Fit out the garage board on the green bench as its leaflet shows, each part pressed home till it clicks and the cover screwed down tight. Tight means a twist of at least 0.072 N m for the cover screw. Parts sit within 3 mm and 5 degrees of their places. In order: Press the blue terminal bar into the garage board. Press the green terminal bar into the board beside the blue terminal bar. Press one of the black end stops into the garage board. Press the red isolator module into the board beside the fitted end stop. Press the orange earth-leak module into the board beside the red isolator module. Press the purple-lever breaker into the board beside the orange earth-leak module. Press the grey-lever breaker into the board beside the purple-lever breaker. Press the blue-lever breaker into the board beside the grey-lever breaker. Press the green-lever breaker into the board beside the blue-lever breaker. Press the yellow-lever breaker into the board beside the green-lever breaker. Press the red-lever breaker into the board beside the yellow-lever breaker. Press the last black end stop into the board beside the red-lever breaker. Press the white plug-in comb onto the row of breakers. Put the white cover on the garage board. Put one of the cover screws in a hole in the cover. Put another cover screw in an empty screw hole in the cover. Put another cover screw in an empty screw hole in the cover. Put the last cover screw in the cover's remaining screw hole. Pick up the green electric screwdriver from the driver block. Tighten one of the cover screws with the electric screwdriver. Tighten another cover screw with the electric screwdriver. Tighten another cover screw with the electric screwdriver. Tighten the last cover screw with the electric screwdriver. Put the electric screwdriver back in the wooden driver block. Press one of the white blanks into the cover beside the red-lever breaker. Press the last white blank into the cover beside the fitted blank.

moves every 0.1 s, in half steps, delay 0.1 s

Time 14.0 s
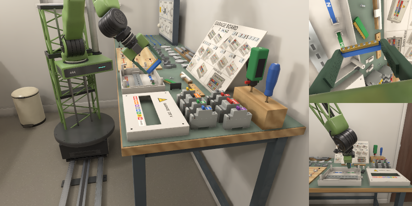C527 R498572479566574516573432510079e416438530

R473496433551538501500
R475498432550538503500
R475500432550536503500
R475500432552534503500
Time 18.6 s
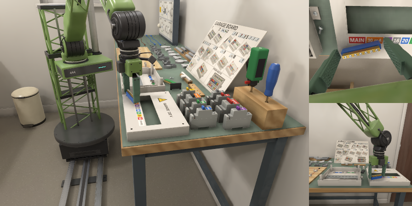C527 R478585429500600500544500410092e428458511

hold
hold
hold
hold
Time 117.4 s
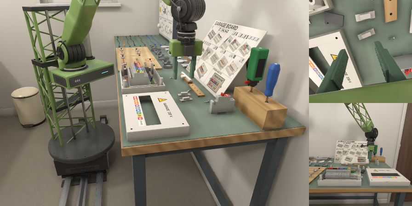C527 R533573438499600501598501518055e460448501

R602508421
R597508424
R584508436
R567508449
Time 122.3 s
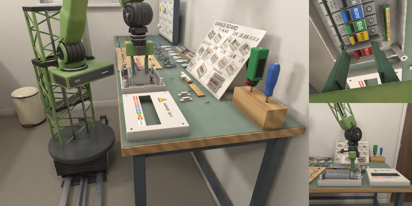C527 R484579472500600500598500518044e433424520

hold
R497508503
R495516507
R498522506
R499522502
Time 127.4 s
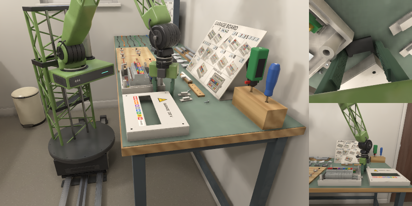C527 R509597453500600500596500472058e455444502

hold
hold
hold
R500500500500500500492
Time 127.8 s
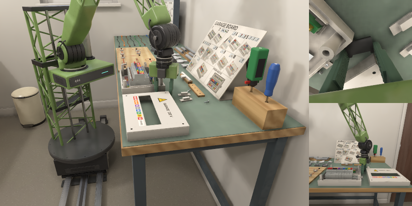C527 R509597453500600499596500472049e455444502

hold
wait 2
R500484500
R500464500
R500436500
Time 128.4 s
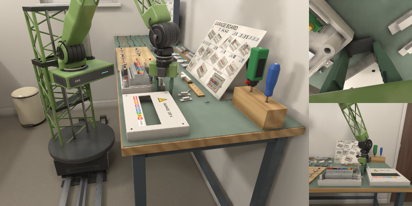C527 R509593453500600499596500472049e454442504

R502414501500502500500
R502396505502508501500
R506394508502514501500
R514414514500516500500
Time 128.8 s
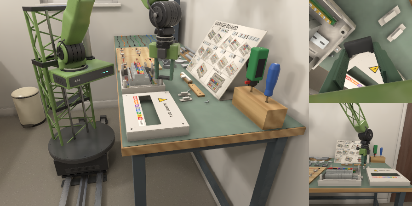C527 R510572454500600500594500466049e445433512

R520446522500514500500
R530490530500514500500
R535532538500516500500
R542572543500520500500
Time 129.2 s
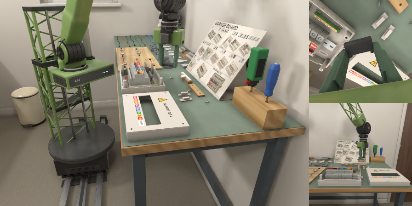C527 R516568460500600500589500455049e447432517

R543594545500522500500
R538596541500520500500
R532586535501516498500
R521566524501510498500
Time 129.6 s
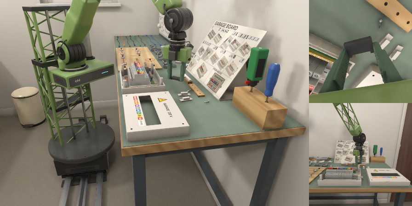C527 R524588469500600500582500442049e460441515

R514550515
R504534506500502500500
R500522500
R500510500
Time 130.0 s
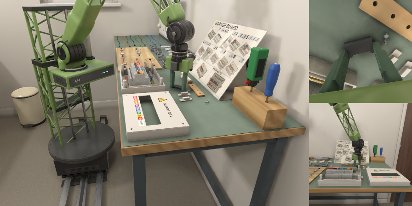C527 R526597471500600500580500441049e465445513

hold
R500500500
hold
R500500500500500500510
hold
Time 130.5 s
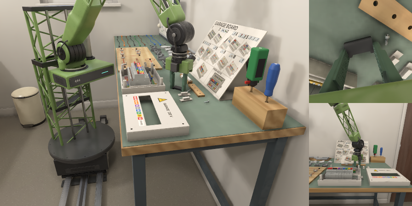C527 R526597471500600500580500441049e465445513

hold
hold
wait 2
R500490500
R498478499
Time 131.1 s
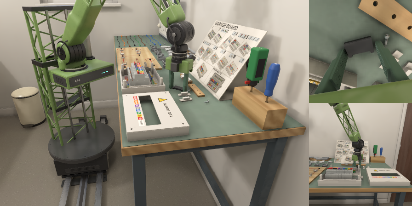C527 R526597471500600500580500441059e465444514

R499472497492500506500
R499478496483500511500
R498482499476500519500
R496484499468500525500
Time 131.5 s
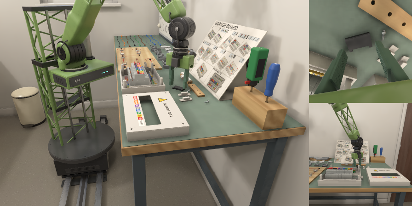C527 R526591470494599492580500441059e465442519

R502490501462500529500
R504492501460500530500
R503492503458500530500
R503494503460500530500
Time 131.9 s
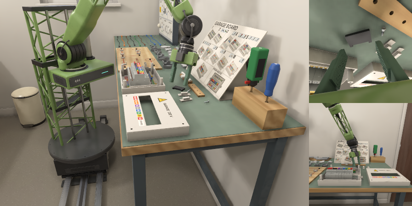C527 R526589470474590465580500440059e475446528

R507496505469500523500
R508498507480498514500
hold
hold
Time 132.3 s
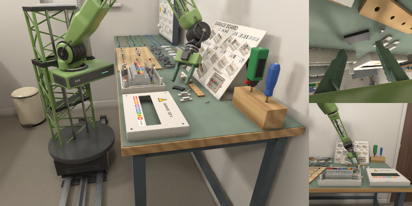C527 R527588472462577448581500441059e483450533

hold
hold
hold
hold
R499514502
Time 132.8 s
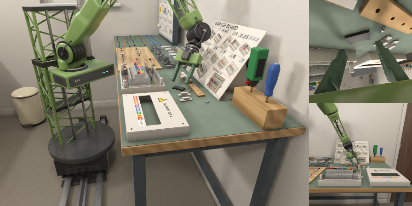C527 R527588472462577448581500441059e483450533

R499530502
R500532500
R498524499
R498514499
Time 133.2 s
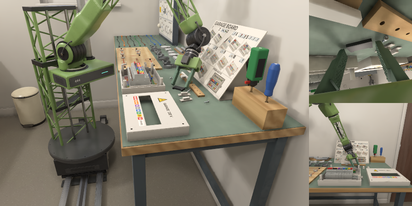C527 R527594472462577448581500441059e486454531

hold
R502502501498500499490
R502502501500500500490
R500502500500500500485
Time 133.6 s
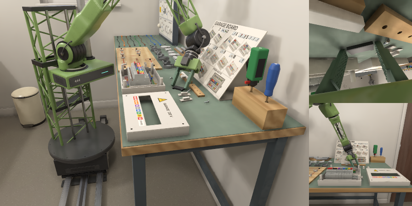C527 R527595472462577448581500441050e486454531

hold
hold
R502500501500500500492
hold
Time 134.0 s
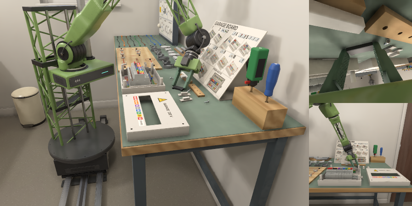C527 R527595472462576448581500441049e486454531

hold
hold
R498486499
R496470499502500501500
R484458498515496501500
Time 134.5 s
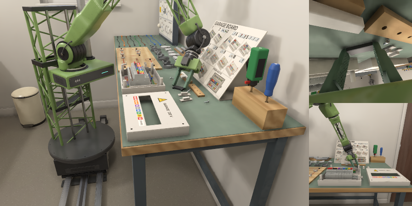C527 R527593472462576448581500441049e484452532

R470458496527492501500
R463464496536492500500
R468476501540490501500
R470482502540488499500
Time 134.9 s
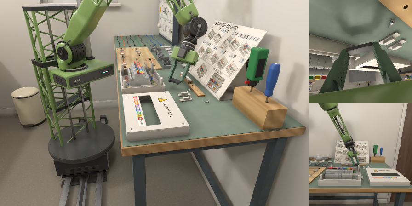C527 R521584471464586463584512447049e472444528

R468482501541488498500
R466482499541488498500
R466484501542486496500
R466484501544486494500
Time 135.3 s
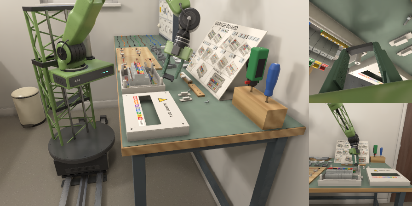C527 R513581472468594488589525462049e463439521

R464482500544486494500
R464482500545486493500
R461478501546484489500
R456478499549484488500
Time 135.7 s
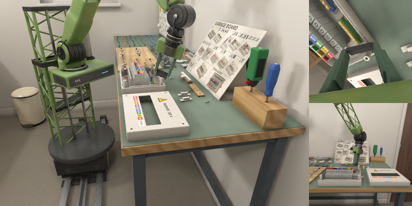C527 R505576472473595516594530481049e454438512

R453478500551484486500
R452480498555482481500
R448480498559482478500
R444488495557484478500
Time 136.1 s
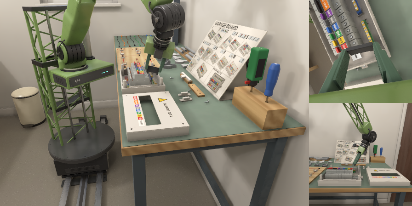C527 R497572472479587545597522502049e449440503

R447498494550486479500
R457520495538490484500
R471544498525494490500
R488560498512498496500
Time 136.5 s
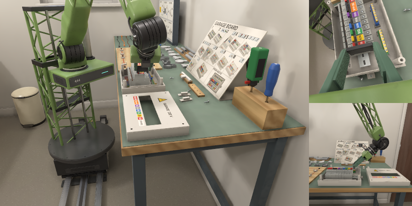C527 R485573471486567573599502517049e445449485

R496564499
R500550500
R500532500
hold
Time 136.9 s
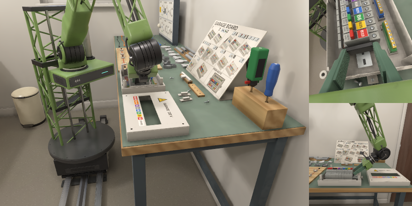C527 R484585470486564575598500517049e448455480

R500504500
hold
hold
R498508506
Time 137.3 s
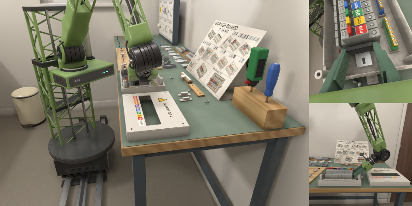C527 R484586470486564575598500517049e448455480

R497516509
R498520506
R499518504
R499518504
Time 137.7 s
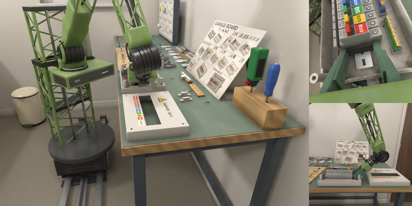C527 R483590472486564575598500518049e449457479

R498520506500498500500
R498522506
hold
hold
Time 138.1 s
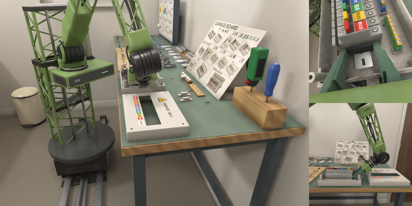C527 R483590472486562577598500518049e450458478

R499514502
R500506500494500500511
R500504500
hold
hold
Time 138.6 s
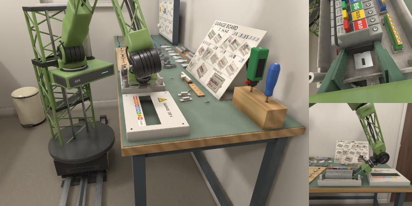C527 R484591472486564576598500518060e450458478

hold
R500500500500500500500
hold
hold
R502490494
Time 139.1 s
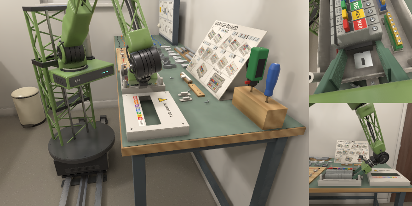C527 R484591472486564575598500518060e450457478

R502478488
R501462485
R503454486
R501462490
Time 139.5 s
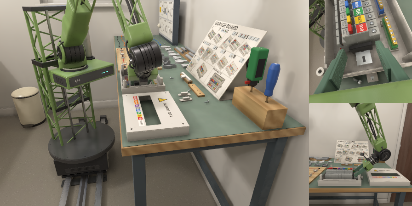C527 R484583469486564575598500518060e447454480

R501476492
R501488496
R500496500
hold
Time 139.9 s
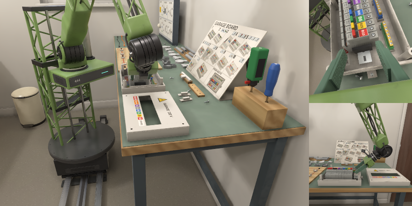C527 R484580468486564575598500518060e446453481

hold
R503488503501498498500
R508474507497494497500
R523468519491486490500
R542474530484474484473
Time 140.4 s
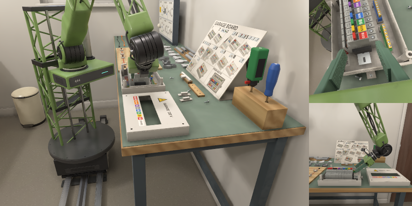C527 R485576469485566574598499521060e446449486

R553488536479462476500
R554504538476454470500
R554512538475450470500
R557516537476448470500
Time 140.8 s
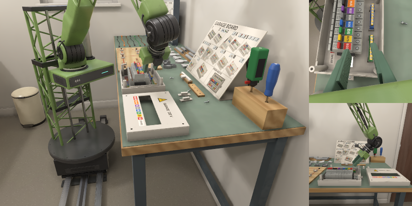C527 R495574476480578559588488546033e450444498

R558520535476446470500
R556522533478444471500
R556522535478444471500
R558522533478444471500
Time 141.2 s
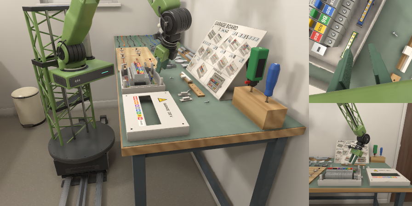C527 R508578484479591536558482580033e456440512

R558520535480444474500
R558520533481444474500
R558520533481444474500
R558518535483446477500
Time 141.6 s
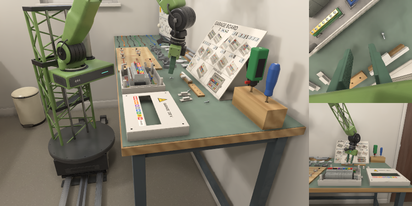C527 R522584492489599512509489599033e461437527

R553518536485458482500
R548516532489472488500
R536510525496484494500
R524508517499494497500
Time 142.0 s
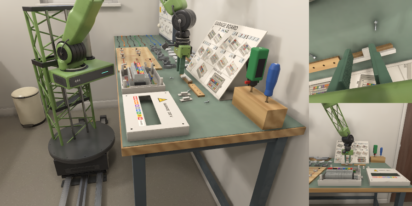C527 R533587500499600500480500598033e466437533

R512504508
hold
R500500500
hold
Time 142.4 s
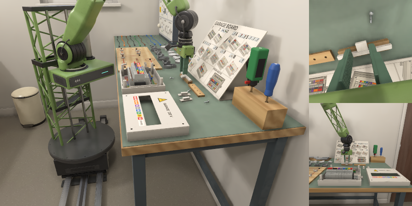C527 R536588501500600500479500598033e467438534

R500502500
R497514501
R497528503
R499530504
R499524502
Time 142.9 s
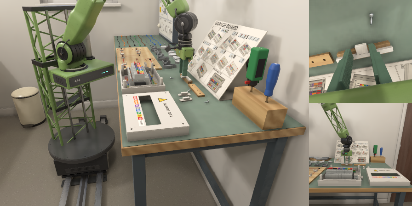C527 R535592502500600500479500598033e469440533

R498514499
hold
R500500500
R502500501500500500483
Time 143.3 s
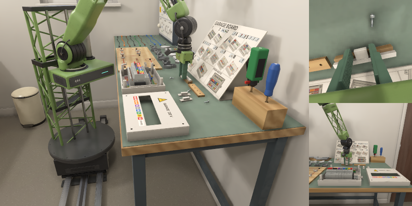C527 R535594502500600500479500598033e470440532

hold
R500500500
hold
hold
